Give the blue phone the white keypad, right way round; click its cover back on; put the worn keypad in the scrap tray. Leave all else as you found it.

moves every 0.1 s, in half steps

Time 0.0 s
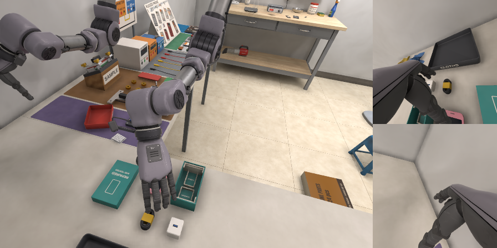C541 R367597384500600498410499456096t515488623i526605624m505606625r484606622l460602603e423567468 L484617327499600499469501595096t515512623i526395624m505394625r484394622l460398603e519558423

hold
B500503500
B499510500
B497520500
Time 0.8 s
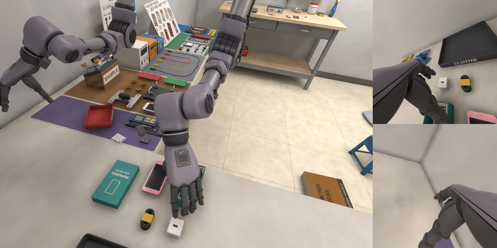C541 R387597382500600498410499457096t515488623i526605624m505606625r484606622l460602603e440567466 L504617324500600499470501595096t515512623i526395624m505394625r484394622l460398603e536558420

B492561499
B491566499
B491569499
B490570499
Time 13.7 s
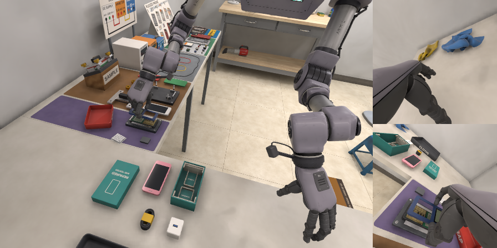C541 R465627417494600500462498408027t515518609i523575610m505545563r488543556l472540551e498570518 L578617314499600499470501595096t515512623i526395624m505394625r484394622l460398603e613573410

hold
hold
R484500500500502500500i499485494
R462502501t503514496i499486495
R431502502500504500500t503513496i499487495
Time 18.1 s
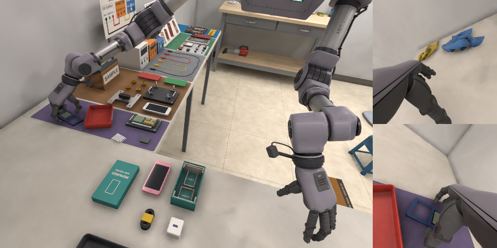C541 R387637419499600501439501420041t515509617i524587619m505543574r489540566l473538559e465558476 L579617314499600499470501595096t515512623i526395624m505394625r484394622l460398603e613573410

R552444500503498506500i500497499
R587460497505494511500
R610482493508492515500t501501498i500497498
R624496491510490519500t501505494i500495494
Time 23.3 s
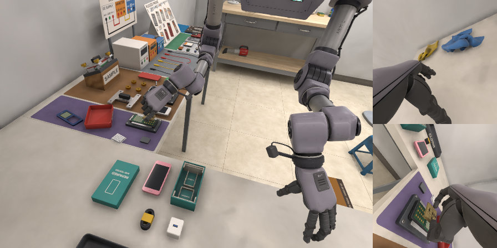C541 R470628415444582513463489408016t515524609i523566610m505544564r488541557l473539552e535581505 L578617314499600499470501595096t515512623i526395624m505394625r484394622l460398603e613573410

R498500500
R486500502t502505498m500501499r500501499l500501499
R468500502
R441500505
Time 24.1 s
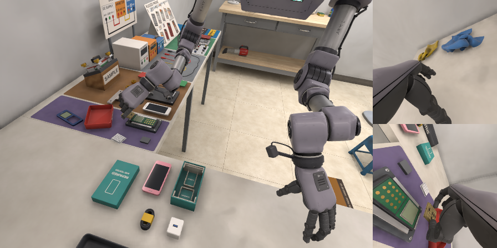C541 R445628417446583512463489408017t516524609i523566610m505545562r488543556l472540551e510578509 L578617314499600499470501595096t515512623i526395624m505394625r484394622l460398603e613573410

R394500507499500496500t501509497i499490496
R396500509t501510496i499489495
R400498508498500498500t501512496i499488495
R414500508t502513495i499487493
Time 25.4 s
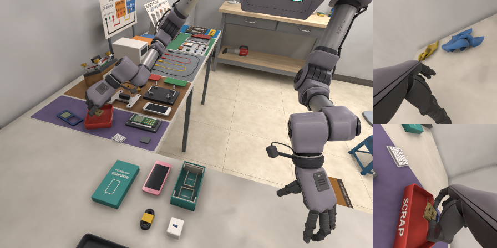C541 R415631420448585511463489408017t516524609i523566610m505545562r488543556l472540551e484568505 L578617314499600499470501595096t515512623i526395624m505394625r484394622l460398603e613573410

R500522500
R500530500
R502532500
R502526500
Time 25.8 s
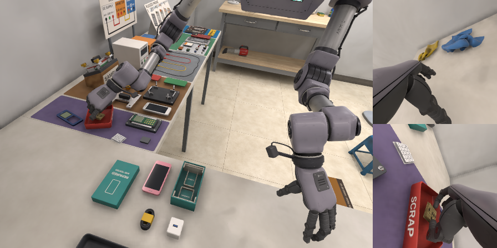C541 R415636420448585511463489408017t516524609i523566610m505545562r488543556l472540551e487571503 L578617314499600499470501595096t515512623i526395624m505394625r484394622l460398603e613573410

R500516500t501504498i500495498
Rt500501499i500498499
R500502500500500498500t500499500i500501500
hold
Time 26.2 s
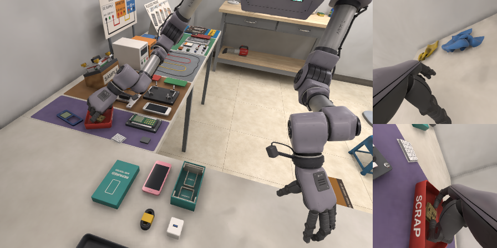C541 R415639420449585511463490408017t516524609i523566610m505545562r488543556l472540551e488572502 L578617314499600499470501595096t515512623i526395624m505394625r484394622l460398603e613573410

R500500500t500498500i500501500
Rt500497500i500505500m500499504r500498504l500499503
Rt500498500m500498507r500497506l500499504
Rm500498507r500497507l500499505
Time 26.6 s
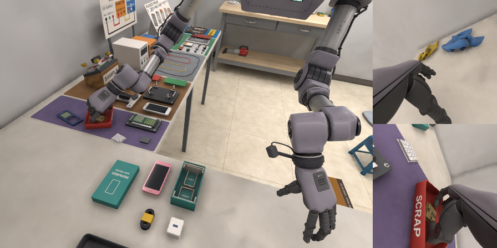C541 R415639420449585511463490408022t515521609i523571610m505544566r488541559l473539553e488572502 L578617314499600499470501595096t515512623i526395624m505394625r484394622l460398603e613573410

Rm500500506r500499505l500499505
Rm500500505r500500504l500499504
Rl500499503
Rt500501500
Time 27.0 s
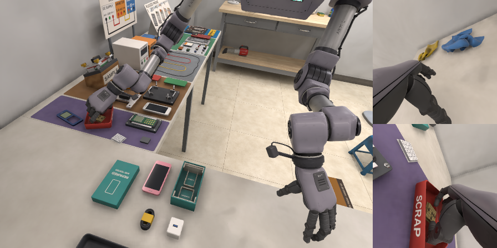C541 R415639420449585511463490408022t515521609i523572610m505543574r489540566l473538559e488572502 L578617314499600499470501595096t515512623i526395624m505394625r484394622l460398603e613573410

hold
R500498500
R500484500
R502470498t500498500i500502500
R509458491498494498500t500495500i501505500
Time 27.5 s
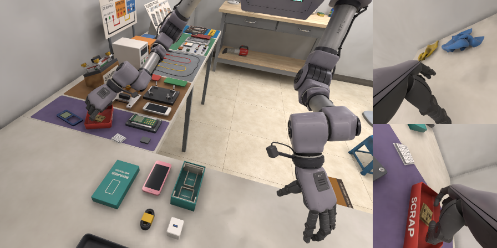C541 R415635420449586511463490408023t515521609i523573610m505543574r489540566l473538559e487570503 L578617314499600499470501595096t515512623i526395624m505394625r484394622l460398603e613573410

R519452480499486494500
R525464477499476490500
R527482473497468488500
R527496475498466486500
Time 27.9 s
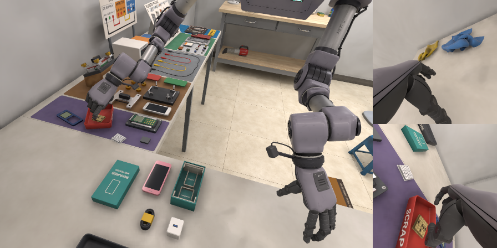C541 R421629414454589501480490403028t515517609i524577610m505543574r489540566l473538559e482566507 L578617314499600499470501595096t515512623i526395624m505394625r484394622l460398603e613573410

R525498477500466486500
R523498477502464484500
R523498479502464484500
R521500478502464484500
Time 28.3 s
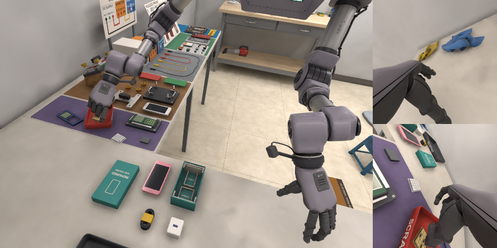C541 R426628409465593491504492400028t515517609i524577610m505543574r489540566l473538559e477562507 L578617314499600499470501595096t515512623i526395624m505394625r484394622l460398603e613573410

R521502480504466484500
R521500478504464484500
R521498478504464484500
R521500480506464487500
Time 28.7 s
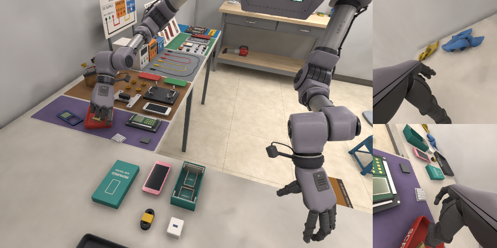C541 R431629405477596487528493404028t515517609i524577610m505543574r489540566l473538559e470558502 L578617314499600499470501595096t515512623i526395624m505394625r484394622l460398603e613573410

R521500478508464487500
R521500476508464487500
R521498476508464487500
R523500477510466487500
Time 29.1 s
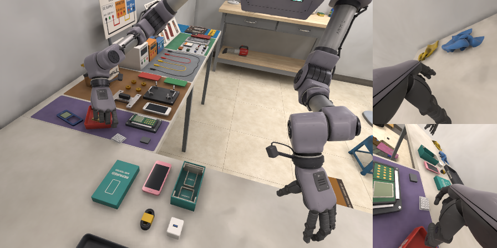C541 R436629400489599488552495414028t515517609i524577610m505543574r489540566l473538559e468559492 L578617314500600499470501595096t515512623i526395624m505394625r484394622l460398603e613573410

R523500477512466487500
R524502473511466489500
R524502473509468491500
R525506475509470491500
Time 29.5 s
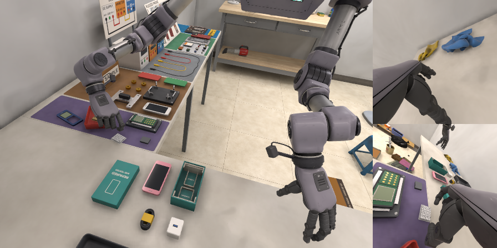C541 R441629395499600493570496429028t515517609i524577610m505543574r489540566l473538559e470563477 L578617314500600499470501595096t515512623i526395624m505394625r484394622l460398603e613573410

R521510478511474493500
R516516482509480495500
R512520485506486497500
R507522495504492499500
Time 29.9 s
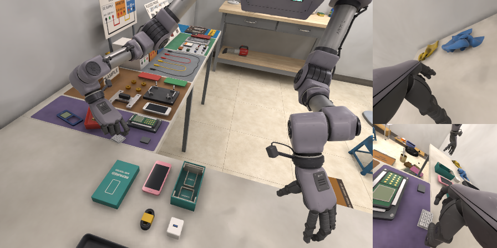C541 R444633392503600499579497439028t515517609i524577610m505543574r489540566l473538559e473563462 L578617314500600499470501595096t515512623i526395624m505394625r484394622l460398603e613573410

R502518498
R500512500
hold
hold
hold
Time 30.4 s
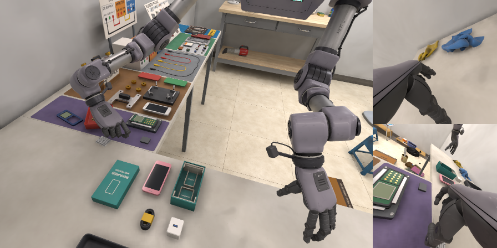C541 R445635391503600499579497439028t515517609i524577610m505543574r489540566l473538559e474563460 L578617314499600499470501595096t515512623i526395624m505394625r484394622l460398603e613573410

hold
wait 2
R500488500
R500478500498498502500
R501472494492494503500
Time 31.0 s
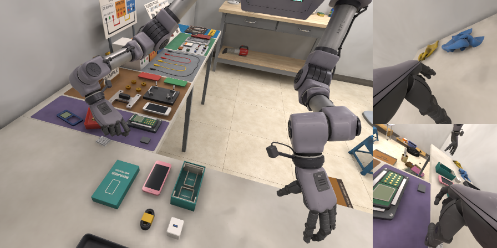C541 R444632391502600498580497440028t515517609i524577610m505543574r489540566l473538559e474563461 L578617314499600499470501595096t515512623i526395624m505394625r484394622l460398603e613573410

R503476488485490506500
R506484485481486510500
R506492485476482511500
R504500486475482509500
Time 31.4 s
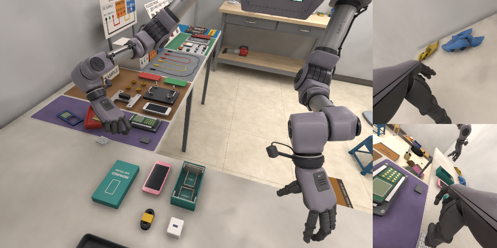C541 R445629388496598483586495450028t515517609i524577610m505543574r489540566l473538559e473564466 L579617314499600499470501595096t515512623i526395624m505394625r484394622l460398603e613573410

R502502486475484509500
R501504488479486507500
R503508490481486506500
R501512494485490504500
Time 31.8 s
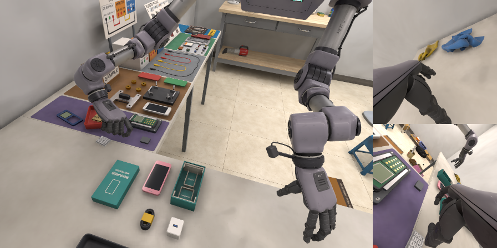C541 R446630385494595468591492460028t515517609i524577610m505543574r489540566l473538559e474564467 L579617314499600499470501595096t515512623i526395624m505394625r484394622l460398603e613573410

R500514496490494503500
R500516498494496501500
R500514498
hold
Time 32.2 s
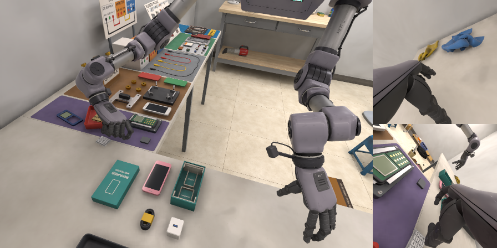C541 R446633384494593464592491462028t515517609i524577610m505543574r489540566l473538559e474565466 L578617314499600499470501595096t515512623i526395624m505394625r484394622l460398603e613573410

hold
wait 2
R500502500
hold
hold
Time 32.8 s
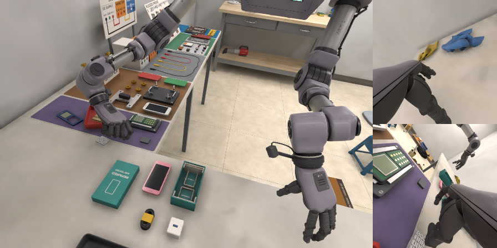C541 R446633384494593464592492462028t515517609i524577610m505543574r489540566l473538559e474565466 L578617314499600499470501595096t515512623i526395624m505394625r484394622l460398603e613573410

hold
R498488502
R492478503500502500500
R469476504502508498500
R449484508506516499500
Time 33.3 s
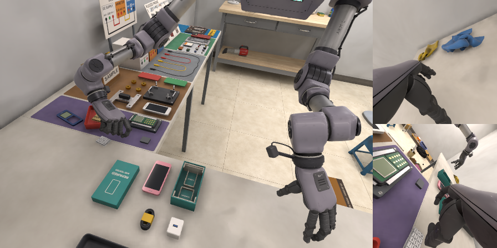C541 R443630385493593465591491460028t515517609i524577610m505543574r489540566l473538559e472563467 L579617314499600499470501595096t515512623i526395624m505394625r484394622l460398603e613573410

R441494507506520499500
R447506508506520499500
R463520506504516499500
R479526504502510500500
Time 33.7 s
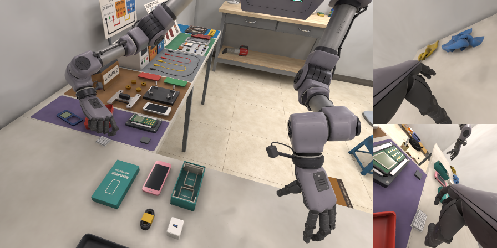C541 R432631387490595470585492448028t515517609i524577610m505543574r489540566l473538559e469560463 L578617314499600499470501595096t515512623i526395624m505394625r484394622l460398603e613573410

R492524501
R498516500
R498508500
hold
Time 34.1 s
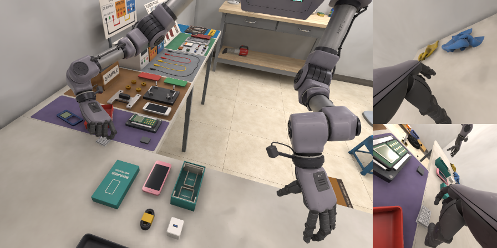C541 R431635387490595470584492446028t515517609i524577610m505543574r489540566l473538559e470559460 L578617314499600499470501595096t515512623i526395624m505394625r484394622l460398603e613573410

R500502500
hold
hold
hold
hold
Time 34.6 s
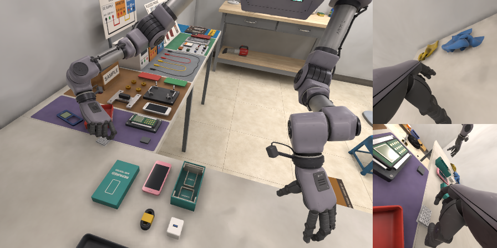C541 R431635387489595470584493446028t515517609i524577610m505543574r489540566l473538559e470559460 L578617314499600499470501595096t515512623i526395624m505394625r484394622l460398603e613573410

R500510500
R500518500
R500520498502500500500
R500516498
